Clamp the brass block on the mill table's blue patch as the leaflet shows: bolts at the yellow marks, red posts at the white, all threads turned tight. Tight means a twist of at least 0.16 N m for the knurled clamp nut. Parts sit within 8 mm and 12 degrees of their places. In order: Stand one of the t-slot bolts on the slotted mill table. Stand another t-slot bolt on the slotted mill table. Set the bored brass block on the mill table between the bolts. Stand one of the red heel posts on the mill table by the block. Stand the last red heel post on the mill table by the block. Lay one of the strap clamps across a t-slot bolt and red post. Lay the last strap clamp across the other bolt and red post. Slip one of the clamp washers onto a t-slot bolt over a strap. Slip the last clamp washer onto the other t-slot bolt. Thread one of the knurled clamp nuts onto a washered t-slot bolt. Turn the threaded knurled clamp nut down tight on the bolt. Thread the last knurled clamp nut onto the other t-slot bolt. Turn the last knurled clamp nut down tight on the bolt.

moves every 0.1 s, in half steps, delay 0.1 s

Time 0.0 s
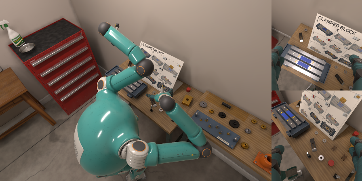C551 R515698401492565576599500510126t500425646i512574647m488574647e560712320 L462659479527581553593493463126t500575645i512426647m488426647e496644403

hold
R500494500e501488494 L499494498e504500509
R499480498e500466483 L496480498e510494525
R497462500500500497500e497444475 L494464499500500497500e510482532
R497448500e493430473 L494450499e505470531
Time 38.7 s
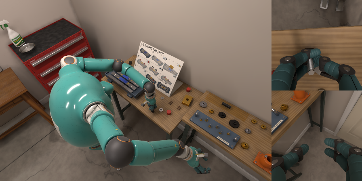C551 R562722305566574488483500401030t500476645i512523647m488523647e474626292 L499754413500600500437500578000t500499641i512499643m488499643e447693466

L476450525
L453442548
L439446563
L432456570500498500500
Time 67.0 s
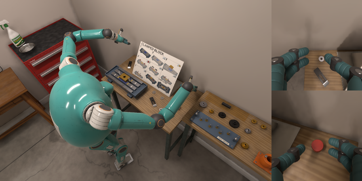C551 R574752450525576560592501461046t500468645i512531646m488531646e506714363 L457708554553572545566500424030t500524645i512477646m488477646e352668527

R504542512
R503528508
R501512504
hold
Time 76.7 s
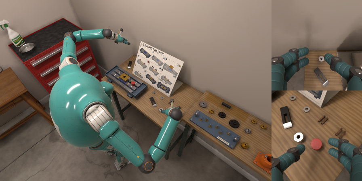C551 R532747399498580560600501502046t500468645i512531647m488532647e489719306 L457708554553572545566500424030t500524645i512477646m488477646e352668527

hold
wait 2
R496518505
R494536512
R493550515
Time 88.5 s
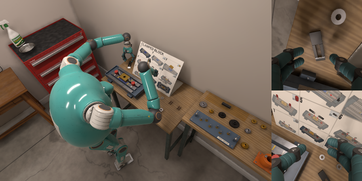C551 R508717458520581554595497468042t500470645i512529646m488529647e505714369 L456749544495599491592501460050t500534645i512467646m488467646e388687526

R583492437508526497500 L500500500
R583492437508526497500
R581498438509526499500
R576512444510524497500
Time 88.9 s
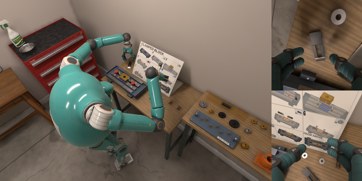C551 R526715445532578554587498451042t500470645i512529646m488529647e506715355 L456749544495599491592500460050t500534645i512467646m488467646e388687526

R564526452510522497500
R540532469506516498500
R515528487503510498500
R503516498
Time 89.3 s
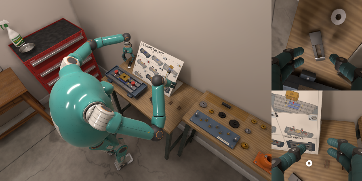C551 R535721437540574554580500440042t500470645i512529646m488529647e503720346 L456749544495599491592500460050t500534645i512467646m488467646e388687526

hold
hold
R500502500
L502504499
L502516499
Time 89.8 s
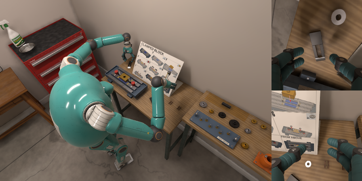C551 R535722437540574553580500440042t500470645i512529646m488529647e503721346 L456750544496599491592500460050t500534645i512467646m488467646e388687526

L503530498499500498500
L502540496
L500544497
L500536497
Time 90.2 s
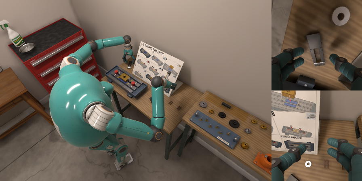C551 R535722437540574553580500440042t500470645i512529646m488529647e503721346 L456757544496599490592500460050t500534645i512467646m488467646e389691524

L499524498
L500510500
hold
Li500500501
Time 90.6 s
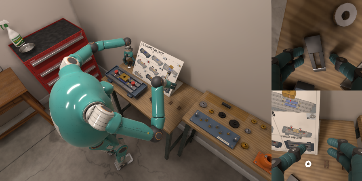C551 R535722437540574553580500440042t500470645i512529646m488529647e503721346 L456760544496599491592500460050t500534645i512467646m488467646e389692524

Lt500496500i500503501m500504500
Lt500495500i500504501m500505500
Lt500495500
Lt500495500i500504500m500505500
Lt500495500i500505500m500505500
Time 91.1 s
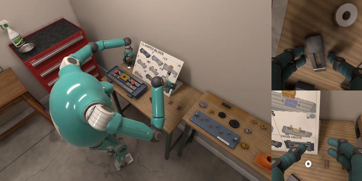C551 R535722437540574553580500440042t500470645i512529646m488529647e503721346 L456760544496599491592500461042t500529645i512468646m488472646e389692524

Lt500495500m500505500
Lt500495500m500505500
Lt500495500m500505500
Lt500495500m500505500
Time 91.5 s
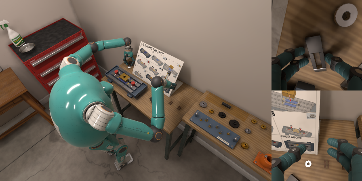C551 R535722437540574553580500440042t500470645i512529646m488529647e503721346 L456760544496599491592500461033t500523645i512469646m488478646e389692524

Lt500501500i500499500m500505500
Lt500502500m500505500
Lt500495499i500503500m500502499
Lt500486496i500509499m500507498
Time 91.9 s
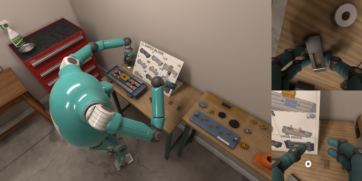C551 R535722437540574553580500440042t500470645i512529646m488529647e503721346 L456760544496599491592500460030t500523645i512469646m488481647e389692524

Lt500479492i500516497m500512495
Lt500480491i500517496m500516494
Lt500480492i500514497m500519493
Lt500481492m500520493
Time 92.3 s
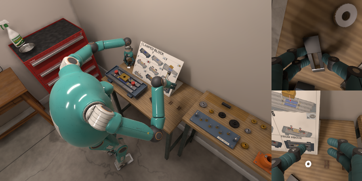C551 R535722437540574553580500440042t500470645i512529646m488529647e503721346 L456760544496599491592500460024t500518645i512474645m488480647e389692524

hold
Li500513497
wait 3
L500488497499504498500
L499470496499508498500
L497446492499518498500
L492432486500530497500
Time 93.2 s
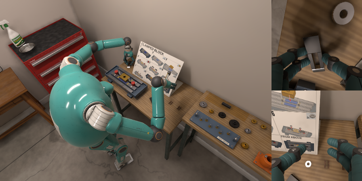C551 R535722437540574553580500440042t500470645i512529646m488529647e503721346 L456756543496599491590499456024t500518645i512474646m488480647e387690525

L489434478500536497500
L486442473502538499500
L484448470502538499500
L481452467500538497500e474470509
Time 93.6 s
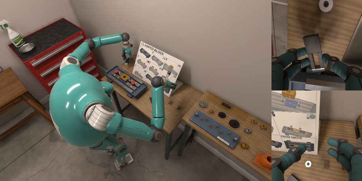C551 R535722437540574553580500440042t500470645i512529646m488529647e503721346 L453743538496600493575499434024t500518645i512474646m488480647e382684527

L483458463499538498500
L485460462502536499500
L488466459502536499500
L490470458500538500500
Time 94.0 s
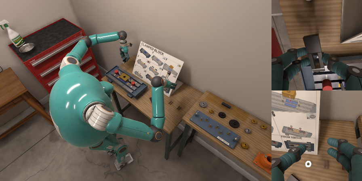C551 R535722437540574553580500440042t500470645i512529646m488529647e503721346 L450734530496600496554499416024t500518645i512474646m488480647e377679528

L495474455500538500500
L500476456500536500500
L504480453500536500500
L507482451500538500500
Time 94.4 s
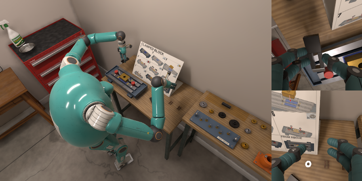C551 R535722437540574553580500440042t500470645i512529646m488529647e503721346 L449728521495600498529499404024t500518645i512474646m488480647e378677529

L509486450500538500500
L512490448500536500500
L515492448500536500500
L516492447500538500500
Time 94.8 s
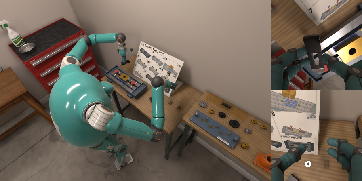C551 R535722437540574553580500440042t500470645i512529646m488529647e503721346 L451726510495600500501500400024t500518645i512474646m488480647e383678528

L515494445501538502500m500520492e534492496
L513494446501536502500e534478496
L515492448501536502500e535482495
L516492447501538502500e540494491
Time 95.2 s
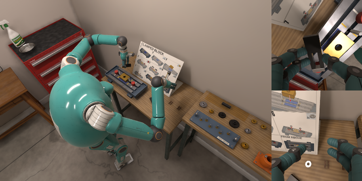C551 R535722437540574553580500440042t500470645i512529646m488529647e503721346 L454724498495600503473501404024t500518645i512474646m488480647e391675527

L516496447501538502500e541494488
L516494447501536502500e541480488
L515494445500536503500e542480487
L515496445500536503500
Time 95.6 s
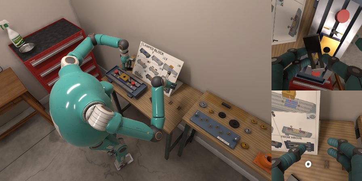C551 R535721437540574553580500440042t500470645i512529646m488529647e503721346 L457723487494600505448502415024t500518645i512474646m488480647e400672524

L515498448500538503500
L513504449501538502500e542492483
L511516453501538502500e539486482
L511524460500536503500e534496483
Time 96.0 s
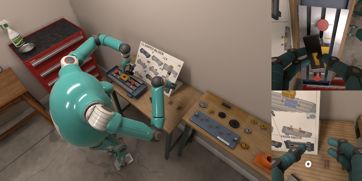C551 R535722437540574553580500440042t500470645i512529646m488529647e503721346 L460724476494600508426501433024t500518645i512474646m488480647e409671520

L507528475500526503500e522508487
L504528488500516503500
L500516497500508500500
hold
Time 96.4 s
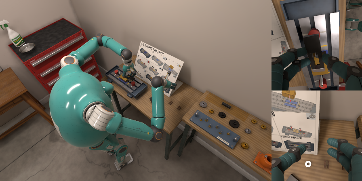C551 R535721437540574553580500440042t500470645i512529646m488529647e503721346 L461730471493599509415499447024t500518645i512474646m488480647e412673518

L500500500
hold
hold
Lt500482493i500512497m500521491
L500498500
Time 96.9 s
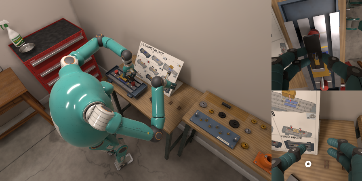C551 R535722437540574553580500440042t500470645i512529646m488529647e503721346 L461730471494599509415500447024t500518645i512474646m488480647e412673518

hold
hold
L500504503499500498500
L498512504496500498500
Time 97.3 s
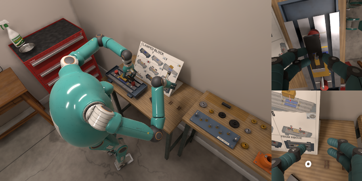C551 R535722437540574553580500440042t500470645i512529646m488529647e503721346 L461730471494599509415500447024t500519645i512475646m488481646e412673519

L497520502
L498524501
L500526500
L500526500
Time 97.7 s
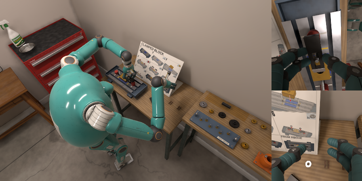C551 R535722437540574553580500440042t500470645i512529646m488529647e503721346 L461735472495600507415499447024t500519645i512475646m488481646e410676519

L500522500
L500516500t500485494i500508498m500515494
L500508500t500495498i500503499m500505498
Lt500501500i500499500m500499500
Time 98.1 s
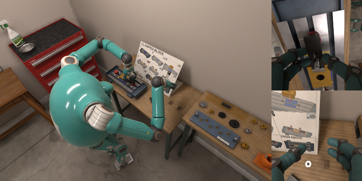C551 R535722437540574553580500440042t500470645i512529646m488529647e503721346 L461739472495600507415499447024t500519645i512475646m488481646e410678519

Lt500502500i500498500m500498500
Lt500503500i500497500m500497500
Lt500504500i500496500m500496500
Lt500509500i500493500m500492500
Li500496500
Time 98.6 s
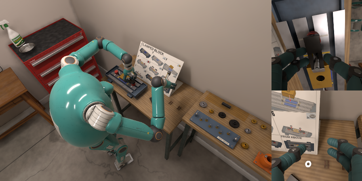C551 R535722437540574553580500440042t500470645i512529646m488529647e503721346 L461739472495600507415499447033t500524645i512471646m488476646e410679519

Li500500501
Li500503501
hold
hold
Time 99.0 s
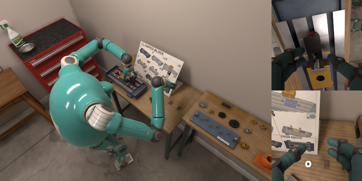C551 R535722437540574553580500440042t500470645i512529646m488529647e503721346 L461739472495600507415499447043t500530645i512470647m488471646e410679519

hold
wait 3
R503482498500502500500 L500484500
R510462490 L502464499t500499500i500501500
R532448472500506500500e523466491 L507446495500502500500t500499500i500501500m500501500
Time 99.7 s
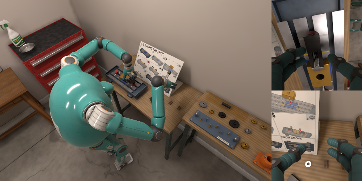C551 R536718437541574553579500439042t500470645i512529646m488529647e504719347 L461736472495600507415500447043t500530645i512471647m488470646e410677519

R554446455500512500500 L514442485t500500501i500500499
R570448443502518499500 L535460466497504500500t500501500i500499500
R574456442503522498500 L556488448497508500500
R567470450503520498500 L568512437497510500500
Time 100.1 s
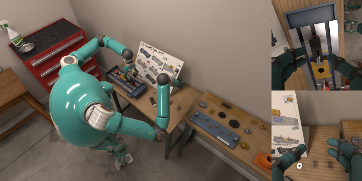C551 R550707426547573549572500430042t500470645i512529646m488529647e508712342 L468728465495600506413499450043t500530646i512471647m488471646e418673514

R555484461503516498500 L573524434499510498500
R534506476502510499500 L573528434498510497500t500499500
R516520488 L571528435495512496500i500501500e559512438
R505516497 L570528436495514496500e554510437
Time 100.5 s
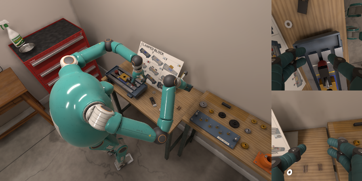C551 R558707420552572546566501425042t500470645i512529646m488529647e508712339 L484733451496600504410498457042t500530645i512471647m488471646e433677501

L571530435497514495500e551512430
L571530435497512495500
L568530437498510497500
L555544449498508497500
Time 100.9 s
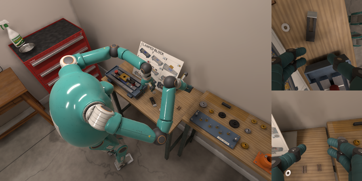C551 R558708420552572546566500425042t500470645i512529646m488529647e508712338 L499740437499600501406499465042t500530645i512471647m488471646e443680485

L541554461498506497500
L522548479499504498500
L509532491
L502516499
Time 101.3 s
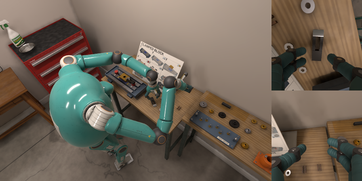C551 R558708420552572546566500425042t500470645i512529646m488529647e508712338 L505749431499600501405500469042t500530645i512471647m488471646e446684476

L500506500499500498500
hold
hold
hold
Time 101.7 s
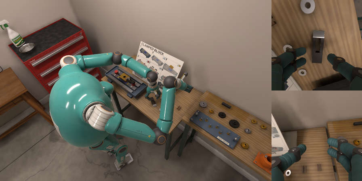C551 R558708420552572546566500425042t500470645i512529646m488529647e508712338 L505750431500600500405500469042t500530645i512471647m488471646e446685476

L497514500
L496530498500502500500
L496542498
L499544498
L500536500
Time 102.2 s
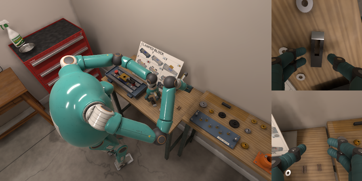C551 R558708420552572546566500425042t500470645i512529646m488529647e508712338 L504757431500600500405500469042t500530645i512471647m488471646e445689475

L500522500
L500510500
hold
R500502500 Lt500496500i500504500m500504500
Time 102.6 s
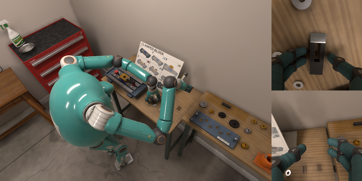C551 R558708420552572546566500425042t500470645i512529646m488529647e508712338 L504760431500600500405500469042t500530645i512472646m488471646e445691475

Lt500495500
Li500505500m500505500
Lt500495500i500505500m500504500
Lt500495500m500504500
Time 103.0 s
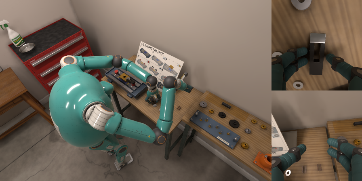C551 R558708420552572546566500425042t500470645i512529646m488529647e508712338 L504760431500600500405500469035t500527645i512475646m488476646e445691475

Lt500495500i500504500m500504500
Lt500495500i500504500m500504500
Lt500495500i500504500m500499500
Lt500494500i500504500m500499500
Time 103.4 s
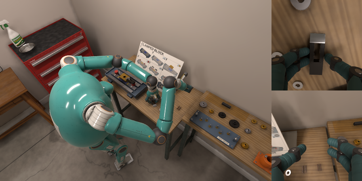C551 R558708420552572546566500425042t500470645i512529646m488529647e508712338 L504760431500600500405500469027t500523646i512479646m488479646e445691475

Lt500498499i500501500m500501500
Lt500491497i500506498m500507498
Lt500483493i500512496m500513496
Lt500478490i500516494m500516494
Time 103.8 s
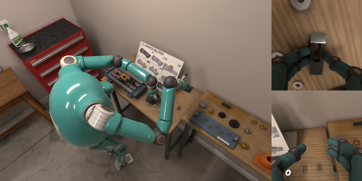C551 R558708420552572546566500425042t500470645i512529646m488529647e508712338 L504760431500600500405500469024t500522645i512480646m488480646e445691475

Lt500479491
Lm500516495
hold
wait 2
L500486503
